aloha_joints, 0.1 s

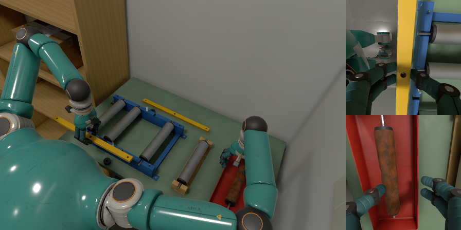R joints 118 109 -78 103 106 -94 -68, 456 -457 99, 2 -1 -100, 1 100 -1, 59, tips 0 -39 145, 12 38 147, -12 37 146. L joints 151 61 -78 141 -55 79 110, 262 73 122, 1 1 -100, 100 1 1, 16, tips 0 17 144, 12 -16 146, -12 -16 146. Torso joints 334. Base. Camera -118 -433 861, 64 29 -71, 49 -87 9
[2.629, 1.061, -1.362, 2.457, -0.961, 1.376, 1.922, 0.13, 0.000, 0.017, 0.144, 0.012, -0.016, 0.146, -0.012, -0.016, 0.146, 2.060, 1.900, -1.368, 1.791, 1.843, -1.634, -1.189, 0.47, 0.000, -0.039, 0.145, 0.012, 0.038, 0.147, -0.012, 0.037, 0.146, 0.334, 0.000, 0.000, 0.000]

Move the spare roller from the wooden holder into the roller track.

[2.630, 1.062, -1.360, 2.456, -0.959, 1.377, 1.921, 0.01, 0.000, -0.008, 0.132, 0.012, 0.004, 0.137, -0.012, 0.005, 0.136, 2.072, 1.856, -1.321, 1.924, 1.865, -1.643, -1.004, 0.48, 0.000, -0.039, 0.145, 0.012, 0.038, 0.147, -0.012, 0.038, 0.146, 0.334, 0.000, 0.000, 0.000]
